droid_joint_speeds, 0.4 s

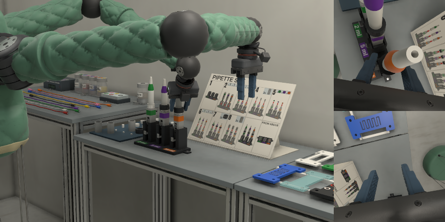R joints 123 70 -122 101 -80 87 -66, 731 -547 274, 0 0 -100, -100 -7 0, 46. L joints 109 -6 -120 85 95 -91 -32, 761 -182 172, 25 51 -82, 90 -44 0, 45. Torso joints 707. Camera -620 -1730 591, 64 74 -20, 76 -65 0

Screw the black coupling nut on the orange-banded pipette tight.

[0.00, 0.00, 0.00, 0.01, 0.00, 0.00, 0.00, 0.58, -0.09, -0.05, 0.02, -0.28, 0.35, -0.24, 0.56, 0.75, 0.003]
